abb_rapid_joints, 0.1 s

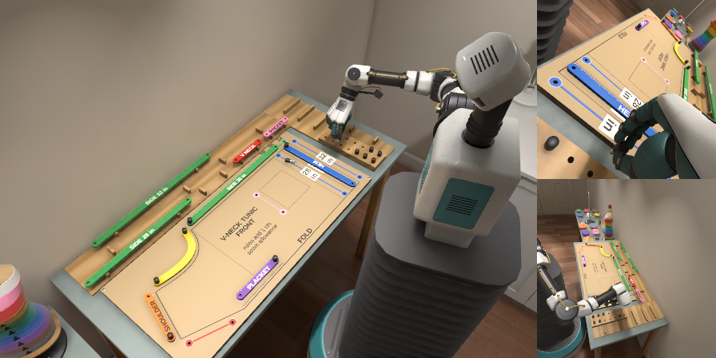R joints -4 66 93 104 -77 -79, 348 -439 81, 1 4 -100, 25 97 4, 8, tips 15 34 124, 24 57 125, 6 58 125, -10 41 57, -22 41 51. Torso joints 405. Base. Camera 191 840 1248, 21 -63 -75, -95 -32 0
MoveAbsJ [-3.8,65.9,92.7,103.9,-76.8,-78.6], vmax, fine, tool0;
g_MoveTo 8.0;
Set_thumb [15.1,34.5,123.9];
Set_index [23.9,57.1,125.3];
Set_middle [6.4,57.9,125.0];
Set_ring [-10.1,41.2,56.8];
Set_little [-21.6,41.0,51.1];
Set_torso [404.8];
Set_base [0.0,0.0,0.0];

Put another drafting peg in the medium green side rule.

MoveAbsJ [-1.2,62.2,93.7,97.7,-72.6,-67.2], vmax, fine, tool0;
g_MoveTo 0.0;
Set_thumb [15.9,43.7,121.4];
Set_index [22.7,51.4,123.3];
Set_middle [6.1,54.0,123.2];
Set_ring [-10.0,43.1,55.8];
Set_little [-21.4,41.5,51.0];
Set_base [0.0,0.1,0.0];
